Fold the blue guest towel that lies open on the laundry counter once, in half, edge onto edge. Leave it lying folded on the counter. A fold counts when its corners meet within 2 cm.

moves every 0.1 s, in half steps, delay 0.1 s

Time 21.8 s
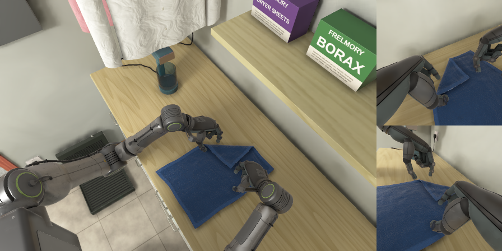C557 R537750345458590509517498598033t518520648i518591649m507552589r488548579l474546571e506718250 L514741381517596478418502443032t518479648i518409649m507448588r488452579l475453571e412737362

R501528494
R498520497
R496514498
R494510499
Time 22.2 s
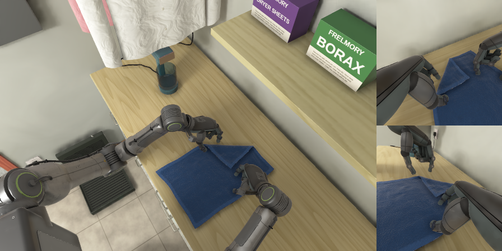C557 R537754345458590509517498598033t518520648i518591649m507552589r488548579l474546571e505719249 L514741381518596478418502443032t518479648i518409649m507448588r488452579l475453571e412737362

R493508497499498498500
R493508497
R493506497 L499498498
R493508497
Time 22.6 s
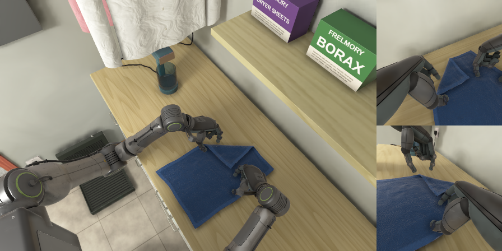C557 R536755345459591508517498599033t518521648i518591649m507552589r488548579l474546571e504720249 L514741381518596478418502443032t518479648i518409649m507448588r488452579l475453571e412736362

R493508497
R494508499
hold
Rt500500501
hold
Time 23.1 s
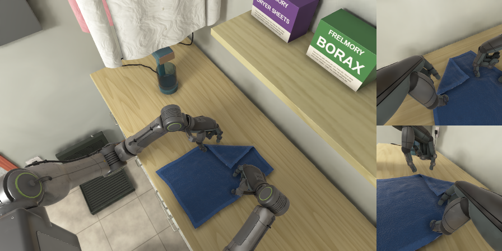C557 R536756345459591508516499599033t518521648i518591649m507552589r488548579l474546571e505719250 L514741381518596478418502443032t518479648i518409649m507448588r488452579l475453571e412736363

R495508496
hold
R500508493
R506508487503502501500i499500500
R520510478t499500500
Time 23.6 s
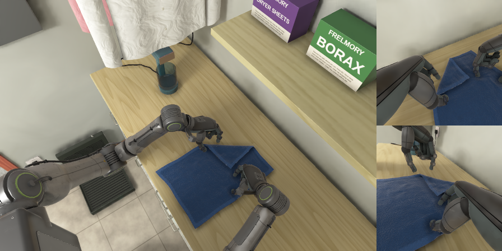C557 R537756345459591508516499599032t519522649i518591649m507552589r488548579l474546571e505719249 L513741381518596478418502443032t518479648i518409649m507448588r488452579l475453571e412736363

R534508467t498499499
R550508455
R559508447t495497500i500499500
R566508443t495497500 L501498497
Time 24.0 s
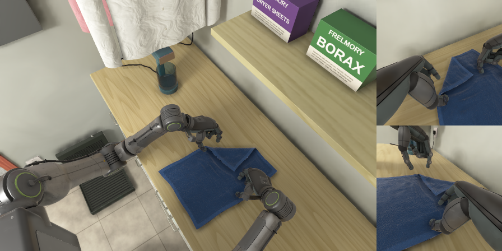C557 R543756340459591509517498599031t521523648i518591649m507552589r488548579l474546571e509720245 L513741381518596478418502443032t518479648i518409649m507448588r488452579l475453571e412736362

R567508442t495496500
R569508441t494496500 L499498498
R567510442t493496500i499499499
R562510445
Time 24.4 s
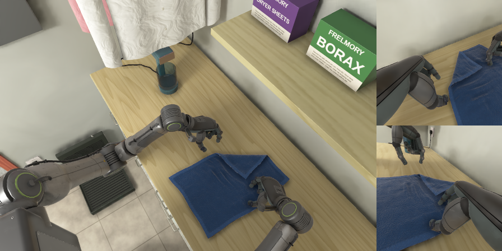C557 R554756331459591509517498599032t520522648i518591649m507552589r488548579l474546571e517717240 L513741381518596478418502443032t518479648i518409649m507448588r488452579l475453571e412736363

R555510452
R542510462t492496500
R529510470t491496500
R518510479
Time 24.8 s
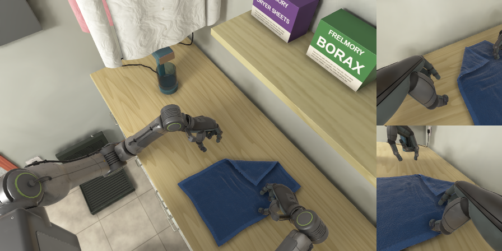C557 R562756325459591509517498598031t520522648i518590648m507552589r488548579l474546571e522715236 L513741381518596478418502443032t518479648i518409649m507448588r488452579l475453571e412736363

Rt491495500i500499501
Rt490495500
Ri500500501
Rt490495500
hold
R500506493 L502498496
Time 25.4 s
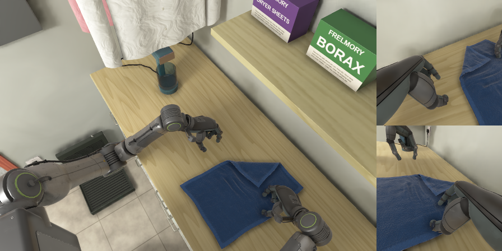C557 R563756324459591509517498598032t519521648i518590650m507552589r488548579l474546571e523714236 L513741381518596478418502443032t518479648i518409649m507448588r488452579l475453571e412736363

R500490493 L505500492
R499470491 L509502485
R498446489502502499500 L516504476
R496434486503510501500t499499500 L520504468500502500500
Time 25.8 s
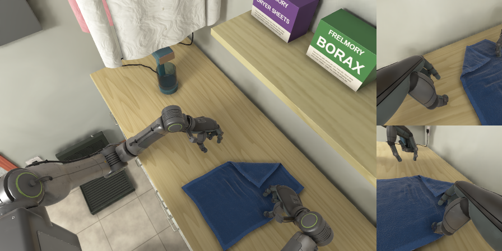C557 R563752324459591509518498598036t510517648i518590650m507552589r488548579l474546571e523715235 L515742380517596478418502443032t518479648i518409649m507448588r488452579l475453571e414737361

R494448483501524502500t506503500 L521504466
R493474478502536503500t507504500 L522504467
R492494476503542505500t506503500 L522506467501502502500
R493500474503544505500 L525506468
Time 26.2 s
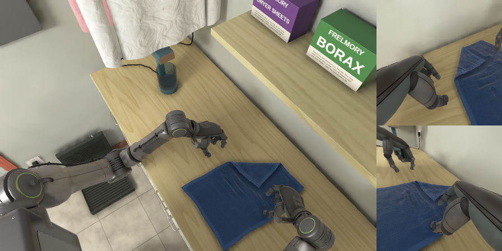C557 R562746321460590517534497594033t516520648i518590650m507552589r488548579l474546571e519722231 L519743375517596478418502443032t518479648i518409649m507448588r488452579l475453571e418739355

R493502474502546503500 L524508466
R492502472502546503500 L524508466
R490502473502546503500 L524508466502502499500
R490502473502544503500 L524508466
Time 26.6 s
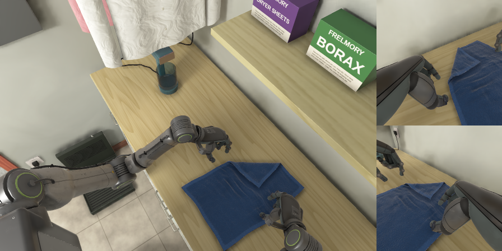C557 R562746317465589529558497581033t517520648i518590650m507552589r488548579l474546571e510732226 L523745369516596478417501444032t518479648i518409649m507448588r488452579l475453571e423741349

R491504475502544503500 L526506465
R492504476502542503500 L522506467500502500500
R493502478502538503500 L521506470
R493500481502532503500 L516504476
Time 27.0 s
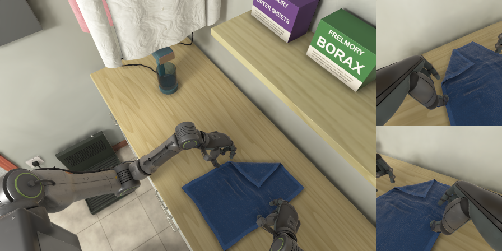C557 R561747314471588538577498564033t517520648i518590650m507552589r488548579l474546571e501739225 L527746364516596478416502445032t518479648i518409649m507448588r488452579l475453571e427742344

R493500485501524502500 L512502481
R496500490500516500500 L507500489
hold
R499498498500502500500
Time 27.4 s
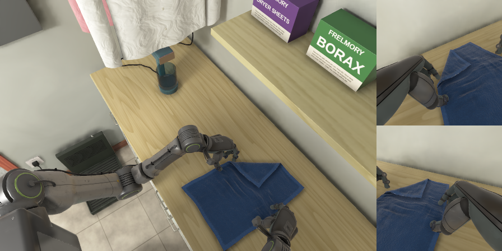C557 R560747313475587542584498555033t517520648i518590650m507552589r488548579l474546571e496741225 L529747362516596478416502445032t518479648i518409649m507448588r488452579l475453571e429743341

R499498498
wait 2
R499500498 L500500496
R499508498 L501506490
R500518500500498500500 L504516483500498500500
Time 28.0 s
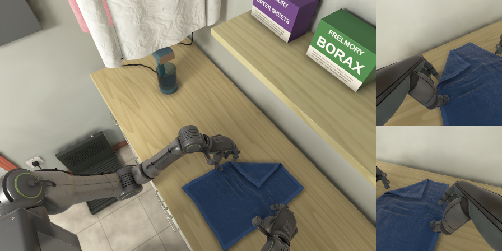C557 R560747313475587542584498555033t517520648i518590650m507552589r488548579l474546571e496741225 L529747362516596478416502445032t518479648i518409649m507448588r488452579l475453571e429743340

R500526500 L505524478
R499530503500496500500 L506528475500496500500
R499530503 L507528477
R498524504 L506526482
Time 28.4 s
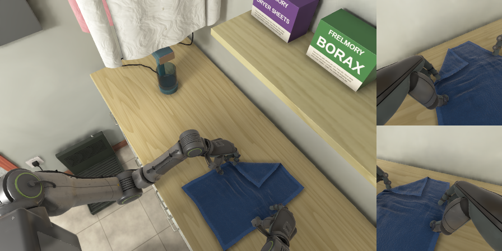C557 R561752313474587541583498556033t517520648i518590650m507552589r488548579l474546571e495742224 L530751358516596478417501444032t518479648i518409649m507448588r488452579l475453571e429745335

R495520503 L504520488
R495514503 L502514492
R495510503 L501510494
R495508503 L500510496
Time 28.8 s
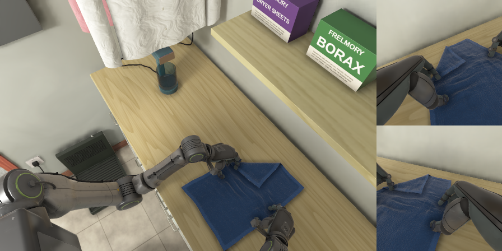C557 R560755314474587541582498556033t517520648i518590650m507552589r488548579l474546571e494743224 L531755357517596478417502444032t518479648i518409649m507448588r488452579l475453571e429746332

R495510503t500501500 L500510496
R497508502i500500499 L500510496
L500508496i499500500
L501506497t500501500
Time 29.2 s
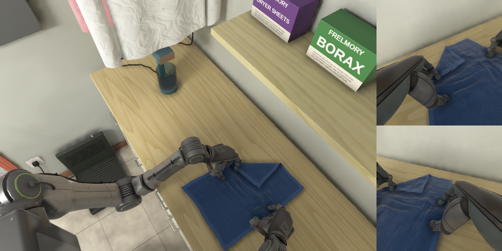C557 R560756314474587541582498557032t518521648i518590649m507552589r488548579l474546571e494742225 L531755356517596479417502444032t518479648i518409649m507448588r488452579l475453571e429747331

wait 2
Lt500500501
Rt499500501
hold
Rt499501501 Lt500499500i500501500
R500508500t499504500i500497501 L500506500t500495500i500504501
R502508503t499506500i500496501 L503506501i500505500
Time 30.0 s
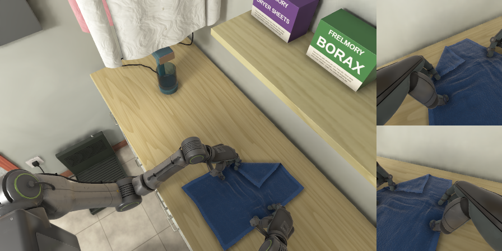C557 R560756314474587541582499557032t519521649i518590649m507552589r488548579l474546571e494742225 L531755356517596479417502444032t518479648i517410649m507448588r488452579l475453571e429746331

R505508504i500496500 L504506502t500494500i500505500
R506506506t499506499i500494499 L507506503t500494500i500507500
R506506506t498506499i500494499 L507506503t500494500
R506506506t498506499i500496500 L508506505t499494500i500506500
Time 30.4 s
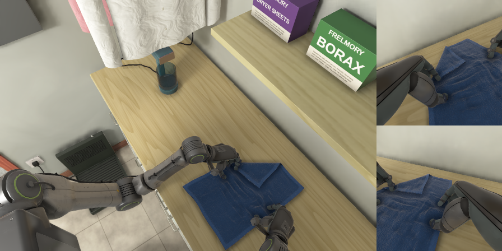C557 R561756315473587541582499557026t520525648i518585649m508552589r488548579l474546571e495742225 L532755357517596479417502444024t518473649i517414650m507448588r488452579l475453571e430746332

R508506505i500497501 L507506503t499494499i500507499
R508506505i500497501 L507506503t499494499i500507499
R508508505t497504500i499496500 L507506503t500494500
R506508506i499495500 L505506504t500496500
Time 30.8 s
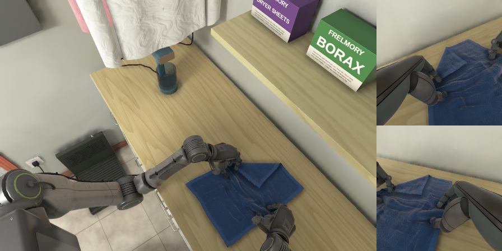C557 R562756316474587541582498557020t520528648i519579649m508552589r488548579l474546571e496741226 L534755358517596479417502444014t518467648i518421649m507448588r488452579l475453571e431745333

R505508504t498504500i500495500 L505506504t500496500i500504500
R507508503t497505500i500496500 L505506504t500495500
R507508503t498505500i501495500 L508506505i500503501
R508508505t497506500i500495500 L508508505t499495500i500503501
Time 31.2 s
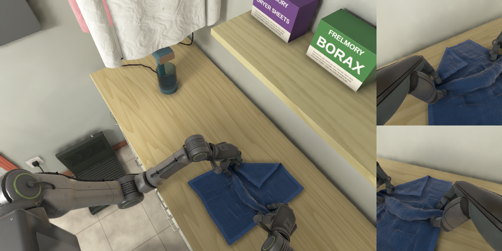C557 R563756317474587541582498557014t521530648i518573649m508552589r488548579l474546571e497740226 L535755359517596478417502444007t519462648i518426649m507448588r488452579l475453571e432744334

R508510505t497507499i500496500 L508508505t499494500i500503501
R508508505t497507499i500495500 L508508505t499494499i500504500
R508508505t497507499i501496500 L508506505t499493499i500504500
R508508505t497505500i500496501 L508506505t499493499i500504500
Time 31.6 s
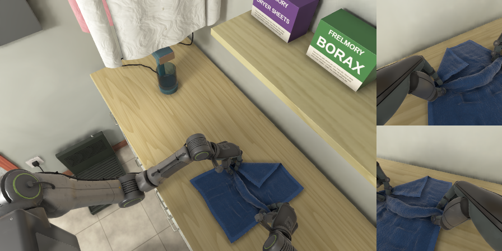C557 R564756318474587541582498557005t521536648i519566649m508552589r488548579l474546571e499739227 L536755360517596478417502444000t518457648i519433649m507448588r488452579l475453571e433744335

R507508503t497505500i500496500
Rt497505500i500496500 L504508502t500499499i501504500
R503510501t497502499i500497499 Li501504500
Rt498511497i502490497m500500498r500500499l501500499 L501506502i501505500
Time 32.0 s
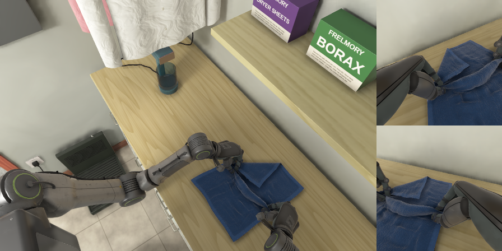C557 R565756319474587541582498557000t521539649i520561649m508552589r488548579l474546571e499739227 L537755360517596478417502444000t518458649i520436649m507448588r488452579l475453571e433743335

Rt499523492i504480492m500500496r500500496l501500497 Li500504499
Rt501532487i506471486 L499506498i500504499
Rt501533487m500500496r500500496l501501497 Lt500488497i501508497m500500499r500500499l500500499
Rm500500496r500500497l501501497 Lt501477492i503518492m500500496r500500497l500500497
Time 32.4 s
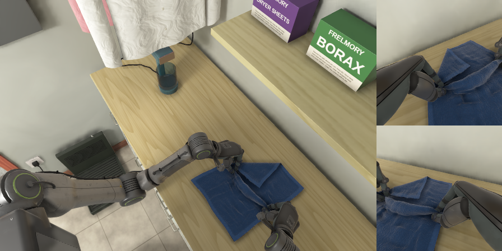C557 R566756319474587541582498557000t521540648i520559649m508552585r488548575l475547568e500738227 L537755360517596478417502444000t518460649i520439649m507448588r488452579l475453571e433743335

Rm500500496r500500497l501501497 Lt503467487i506528486r500500496l501500497
Ri506471485m500500496r500501497l500501497 Lt503467487m500500496l501499497
Rm500500496r500501497l500500497 Lm500500496r500500497l501499497
R499504498m500500496r500501497l500501497 L499502498i506529486m500500496r500500497l501499497
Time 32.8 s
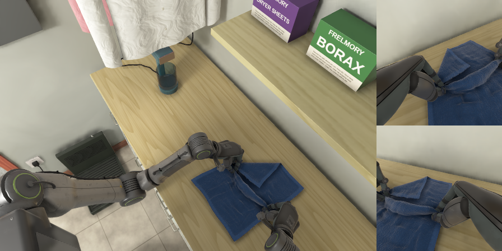C557 R566756319474587541582498557000t521540648i520559649m508552579r488548571l475548564e500738227 L537755360517596478417502444000t518458649i520439649m507448583r488452575l475453567e433743335

R498496497r500501497 L496492498m500500496r500500497l500499497
R497480495m500501498r500501497l500501498 L495478496m500500496r500499497l500500497
R492458491500500500500r500501498 L490456495497500499500m500500496r500499497l500500497
R483432484503500501500m500502498r499502499l500501499 L481434488495500496500r500499497l500499497
